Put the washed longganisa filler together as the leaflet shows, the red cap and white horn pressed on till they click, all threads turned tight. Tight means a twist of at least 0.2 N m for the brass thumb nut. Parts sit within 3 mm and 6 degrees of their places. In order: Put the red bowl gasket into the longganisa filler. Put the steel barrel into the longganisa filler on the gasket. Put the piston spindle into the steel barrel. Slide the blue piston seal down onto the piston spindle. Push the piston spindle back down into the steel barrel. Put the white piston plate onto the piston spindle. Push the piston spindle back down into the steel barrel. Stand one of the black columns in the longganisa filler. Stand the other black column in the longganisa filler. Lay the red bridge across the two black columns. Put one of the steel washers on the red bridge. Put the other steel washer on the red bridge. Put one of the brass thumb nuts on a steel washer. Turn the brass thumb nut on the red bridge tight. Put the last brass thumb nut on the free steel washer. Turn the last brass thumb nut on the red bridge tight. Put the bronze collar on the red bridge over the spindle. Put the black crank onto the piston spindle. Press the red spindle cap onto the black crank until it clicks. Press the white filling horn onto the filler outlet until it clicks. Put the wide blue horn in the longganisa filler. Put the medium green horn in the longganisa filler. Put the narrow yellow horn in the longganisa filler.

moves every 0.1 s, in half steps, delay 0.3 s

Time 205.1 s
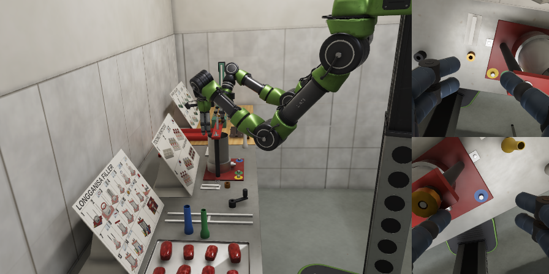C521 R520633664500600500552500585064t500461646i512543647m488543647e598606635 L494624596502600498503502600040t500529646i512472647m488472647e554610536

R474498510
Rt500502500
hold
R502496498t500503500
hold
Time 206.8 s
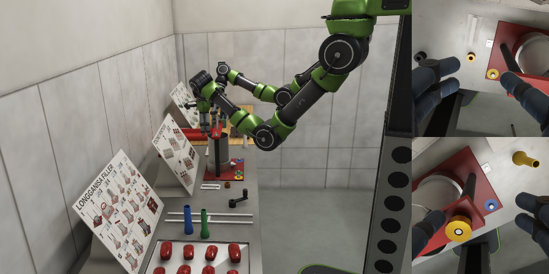C521 R510633663500600500552500585070t500456646i512543647m488543647e592600636 L494624596502600498503502600040t500529646i512472647m488472647e554610536

R544500531
R554500509
R554498489
R541498463
R525500446
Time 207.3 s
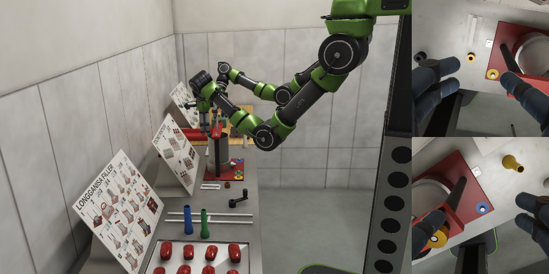C521 R513633670500600500552500585071t500455646i512543647m488543647e593600639 L494624596502600498503502600040t500529646i512472647m488472647e554610536

R499500442t500497500
R477500446t500495500
R459500463t500493500
R446500483t500491500
R444498509t500491500
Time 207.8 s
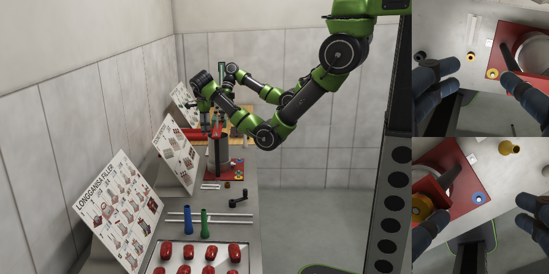C521 R521633666500600500553500585064t500461645i512543647m488543647e598606636 L494624596502600498503502600040t500529646i512472647m488472647e554610536

R454498531
R479498544t500499500
R503496546t500503500
R527496540
R544496529
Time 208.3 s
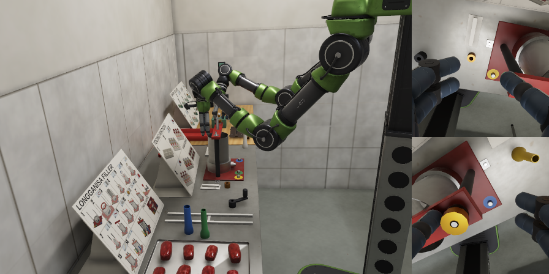C521 R512633663500600500552500586073t500452645i512543647m488543647e592601636 L493624596502600498503502600040t500529646i512472647m488472647e554610536

R552498509t500503500
R552500487
R545500461t500502500
R527498446
R501498442t500497500
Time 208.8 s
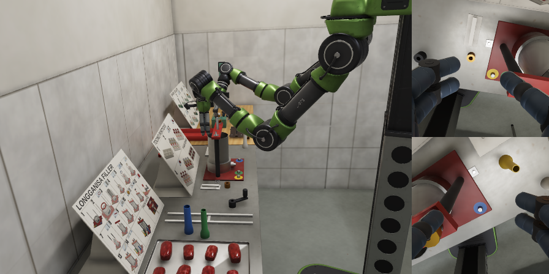C521 R515633672500600500553500585070t500455645i512543647m488543647e594601640 L494624596502600498503502600040t500529646i512472647m488472647e554610536

R477500446t500495500
R459500463
R446500483t500492501
R446498509t500491501
R454498531
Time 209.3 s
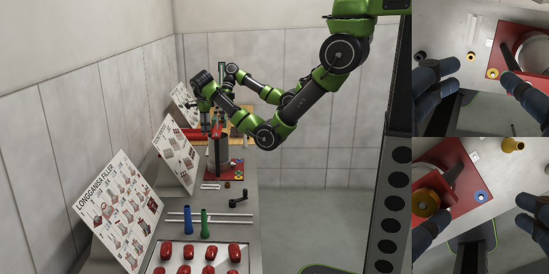C521 R520633664500600500552500585064t500462645i512543647m488543647e598606635 L494623596502600498503502600040t500529646i512472647m488472647e554610536

R477498544t500499500
R501496546t500502500
R527496540t500503500
R544496529
R552498509t500503500
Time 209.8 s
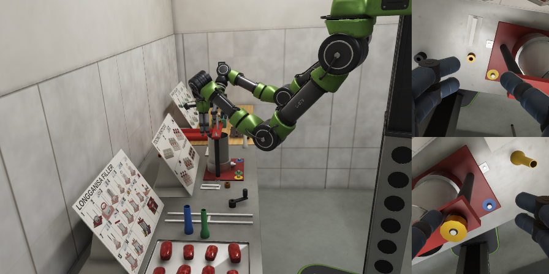C521 R511634665501600500552500585073t500452646i512543647m488543647e592600637 L493624596502600498503502600040t500529646i512472647m488472647e554610536

R552500489t500503499
R545500461t500502499
R527498444
R501498440t500497500
R477500448t500495500
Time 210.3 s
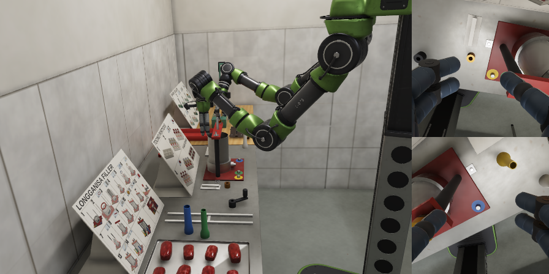C521 R518633671500600500553500585067t500459645i512543647m488543647e597604638 L494624596502600498503502600040t500529646i512472647m488472647e554610536

R459500465t500494500
R446500485t500492501
R446498509t500492501
R454498529
R477498542
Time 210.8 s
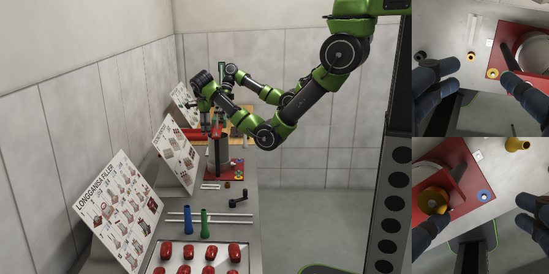C521 R519633662500600500552500585065t500460645i512543647m488543647e597606635 L494624596502600498503502600040t500529646i512472647m488472647e554610536

R503496546t500502500
R527496540t500503500
R544496531
R552498509t500503500
R552500489t500503500
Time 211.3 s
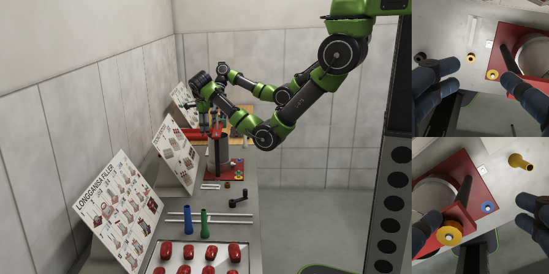C521 R511633667501600500552500585073t500453646i512543647m488543647e592599638 L493624596502600498503502600040t500529646i512472647m488472647e554610536

R545500461
R527500446
R501498440
R477500446t500496500
R459500463t500494500
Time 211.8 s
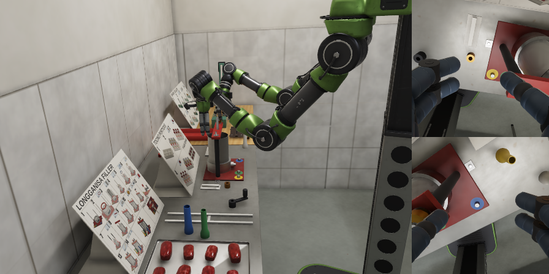C521 R519633670500600500553500585067t500459646i512543647m488543647e597604638 L494624596502600498503502600040t500529646i512472647m488472647e554610536

R446500483t500492500
R446498501t500492500
R454498511t500496499
R472498510t500500499
Rt500502500
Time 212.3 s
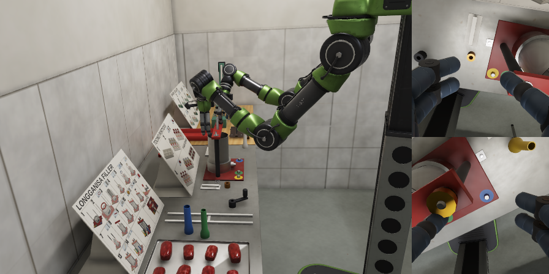C521 R515633661500600500552500586071t500454646i512543647m488543647e594603635 L494624596502600498503502600040t500529646i512472647m488472647e554610536

hold
Rt500503501
hold
Rt500501500
hold
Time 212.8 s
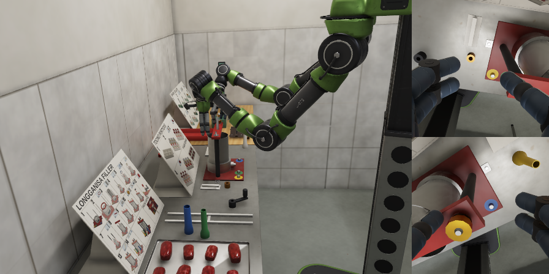C521 R510633663500600500552500585071t500454645i512543647m488543647e592601636 L494624596502600498503502600040t500529646i512472647m488472647e554610536

hold
R502498490t500508500i500492500m500492500
R500498480t500512500i500488500m500488500
R500498472t500512500i500488500m500488500
R498496470t500508500i500488500m500488500
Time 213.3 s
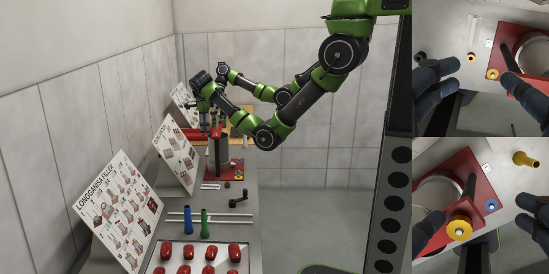C521 R510633663500600500552500585070t500456646i512543647m488543647e592601636 L494624596502600498503502600040t500529646i512472647m488472647e554610536

R498498470t500502499i500499499m500499499
R498496472500496500500t500512497i500491498m500491498
R500498478500480500500t500522493i500484495m500484495
R502498486500466500500t500504501i500496501m500496501
R502498494500466500500t500500503i500498502m500498502
